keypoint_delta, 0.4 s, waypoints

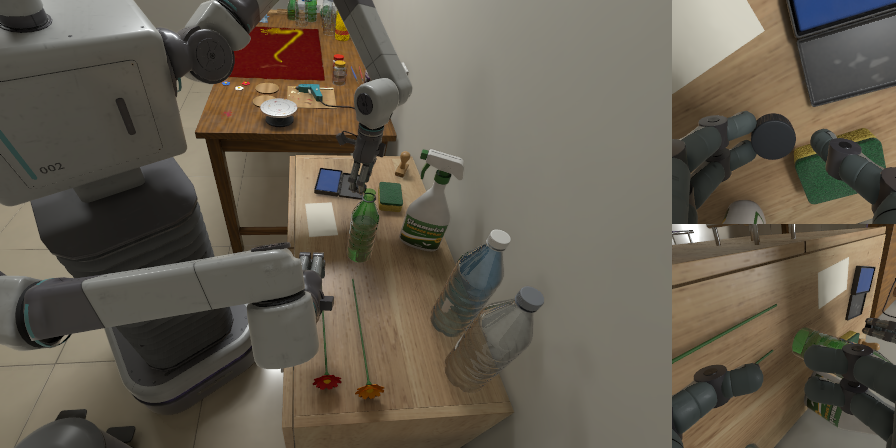R -4 533 355, 14 68 72, -2 -73 69, 25, tips 0 -22 129, 12 20 131, -12 21 131. L 109 571 707, 0 100 0, 44 0 90, 38, tips 0 28 145, 12 -27 147, -12 -27 146. Camera 658, 5 72 69, 100 -7 0

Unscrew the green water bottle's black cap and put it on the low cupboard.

R512488494492522466458533479t500500500i500500500m500500500 L500500500498500496502500504t500500500i500500500m500500500
